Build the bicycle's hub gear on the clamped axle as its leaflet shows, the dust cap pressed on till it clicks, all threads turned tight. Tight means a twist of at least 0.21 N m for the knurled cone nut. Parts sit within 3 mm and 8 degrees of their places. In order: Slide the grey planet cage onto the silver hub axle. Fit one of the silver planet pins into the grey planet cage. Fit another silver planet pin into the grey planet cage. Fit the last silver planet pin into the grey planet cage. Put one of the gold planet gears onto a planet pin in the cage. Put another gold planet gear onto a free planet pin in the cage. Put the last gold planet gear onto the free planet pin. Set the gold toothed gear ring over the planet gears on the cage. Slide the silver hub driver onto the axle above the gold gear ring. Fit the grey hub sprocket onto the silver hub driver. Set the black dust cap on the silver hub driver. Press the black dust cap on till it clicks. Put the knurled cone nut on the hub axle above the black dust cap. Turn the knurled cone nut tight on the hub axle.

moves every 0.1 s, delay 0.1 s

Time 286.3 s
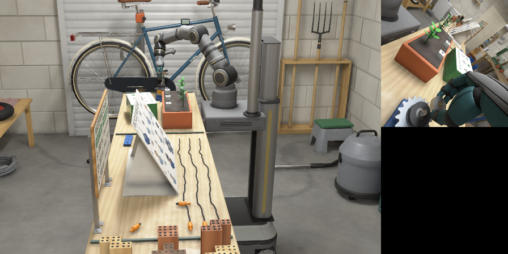C519 R461648890501600500489500401021t513522604i520555605m505555605e513584862

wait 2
R500500500
hold
R501503502
R502506504499500500500
R503507504
R502506504499500501500
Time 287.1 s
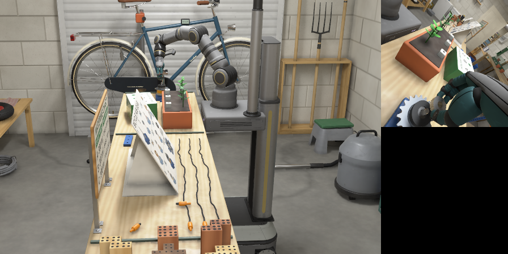C519 R461649891501600500489500401021t513522604i520555605m505555605e513585863

R501504503
R501503502
R500504501
R500505500
R500505500
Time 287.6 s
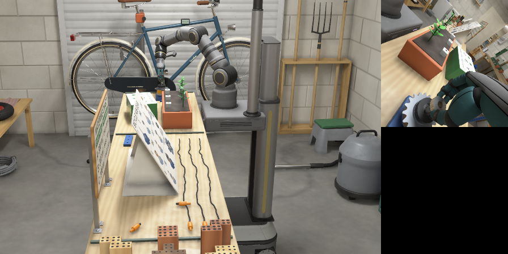C519 R462651892500600499489499401021t513522604i520555605m505555605e513585864

R500504500
R500503500
R500502499
hold
hold
